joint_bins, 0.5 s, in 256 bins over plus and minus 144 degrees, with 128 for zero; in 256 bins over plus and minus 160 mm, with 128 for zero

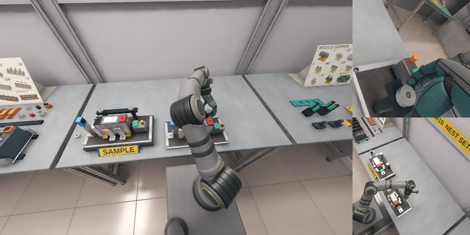R joints 144 -45 120 83 11 98 129, 433 -78 113, 1 1 -100, -90 -44 -1, 54, tips 8 0 103, 18 67 105, 3 67 105. Torso joints 518. Base. Head -6 53. Camera 14 152 633, 60 -6 -80, -10 -100 0

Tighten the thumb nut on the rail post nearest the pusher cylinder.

128 128 128 128 128 128 128 135 130 132 128 128 128 128 128 128 128 128 128 128 128 128 128
